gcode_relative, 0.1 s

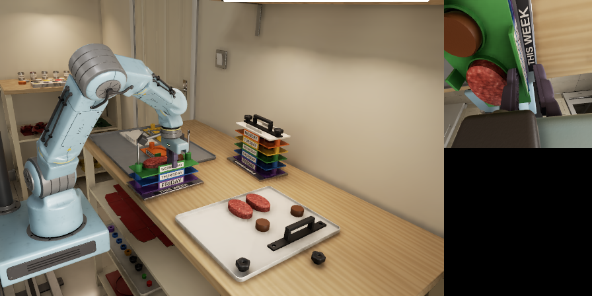R 404 -87 101, 0 -1 -100, 3 -100 1, 19. Base. Camera -85 -985 546, 57 74 -36, 80 -60 6

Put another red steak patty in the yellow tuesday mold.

G91 G1 X0.1 Y0.0 Z13.0 A0.0 B0.0 C0.0 S54.1
